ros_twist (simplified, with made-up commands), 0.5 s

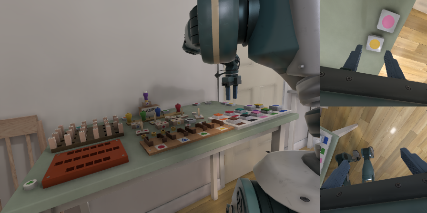R 384 -271 236, 0 0 -100, 0 -100 0, 110. L 587 146 49, 0 0 -100, 77 -64 0, 48. Base. Camera -361 210 211, 91 37 -20, 36 -93 -10

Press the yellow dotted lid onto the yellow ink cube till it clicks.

right_twist: {linear: {x: 0.000, y: 0.000, z: 0.000}, angular: {x: 0.00, y: 0.00, z: 0.00}}
right_gripper: {position: 0.110}
left_twist: {linear: {x: 0.007, y: 0.004, z: -0.007}, angular: {x: 0.00, y: 0.00, z: 0.00}}
left_gripper: {position: 0.048}
cmd_vel: {linear: {x: 0.000, y: 0.000}, angular: {z: 0.000}}
